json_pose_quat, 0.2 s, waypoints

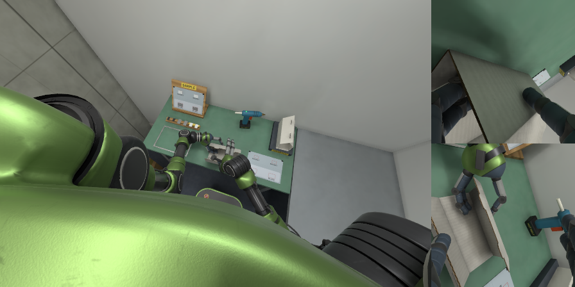R 364 61 190, 72 29 -64, 70 -21 69, 126, tips 0 -71 147, 12 74 147, -12 74 146. L 438 114 38, -4 -78 -62, 67 -49 57, 45, tips 0 32 146, 12 -30 146, -12 -30 146. Base. Camera 86 18 928, 39 13 -91, 32 -95 0
{"right": {"position": [0.364, 0.061, 0.190], "rotation": [0.151, 0.667, 0.612, 0.398], "gripper": 0.126, "thumb": [0.000, -0.071, 0.147], "index": [0.012, 0.074, 0.147], "middle": [-0.012, 0.074, 0.146]}, "left": {"position": [0.438, 0.114, 0.038], "rotation": [0.398, 0.845, 0.314, -0.170], "gripper": 0.045, "thumb": [0.000, 0.032, 0.146], "index": [0.012, -0.030, 0.146], "middle": [-0.012, -0.030, 0.146]}, "base": [0.000, 0.000, 0.000]}

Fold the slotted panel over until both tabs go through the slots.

{"right": {"position": [0.406, 0.066, 0.196], "rotation": [0.132, 0.671, 0.625, 0.377], "thumb": [0.000, -0.069, 0.148]}, "left": {"position": [0.436, 0.114, 0.032], "rotation": [0.397, 0.845, 0.313, -0.171], "gripper": 0.058, "thumb": [0.000, 0.031, 0.146], "index": [0.012, -0.058, 0.147]}}
